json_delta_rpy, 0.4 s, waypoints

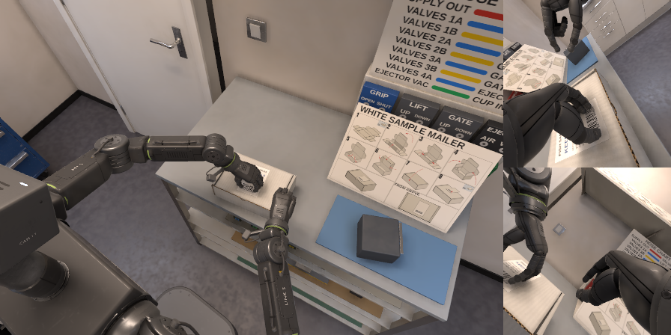R 555 -166 990, 67 25 -70, 66 24 71, 7, tips 12 26 105, 13 54 106, 6 37 63, -8 34 55, -18 33 50. L 557 -35 910, 0 0 -100, -35 94 0, 36, tips 12 -15 104, 18 -63 105, 3 -63 105, -11 -64 102, -23 -66 91. Base. Camera 164 -386 1838, 42 35 -84, 58 -81 -5

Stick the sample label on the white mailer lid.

{"right": {"position": {"x": 3.9, "y": -25.0, "z": 5.1}, "rotation": {"roll": 0.1, "pitch": 0.0, "yaw": 0.1}, "grip": 0.35, "thumb": {"thumb_x": -0.1, "thumb_y": -16.0, "thumb_z": 0.0}, "index": {"index_x": -1.0, "index_y": 15.4, "index_z": 0.0}, "middle": {"middle_x": -0.1, "middle_y": -0.2, "middle_z": -0.8}, "ring": {"ring_x": 0.0, "ring_y": 0.0, "ring_z": -0.4}, "little": {"little_x": 0.4, "little_y": -0.1, "little_z": -0.8}}, "left": {"position": {"x": -5.1, "y": 27.5, "z": 35.6}, "rotation": {"roll": -2.1, "pitch": -1.5, "yaw": 4.5}, "grip": 0.87, "thumb": {"thumb_x": 0.6, "thumb_y": 17.4, "thumb_z": 0.1}, "index": {"index_x": 0.0, "index_y": -18.4, "index_z": 0.1}, "middle": {"middle_x": 0.5, "middle_y": -21.2, "middle_z": 0.2}, "ring": {"ring_x": 0.0, "ring_y": -17.1, "ring_z": 0.1}, "little": {"little_x": 0.0, "little_y": -14.3, "little_z": -1.9}}, "base": {"forward": 0.0, "left": 0.4, "turn_left": 0.0}}
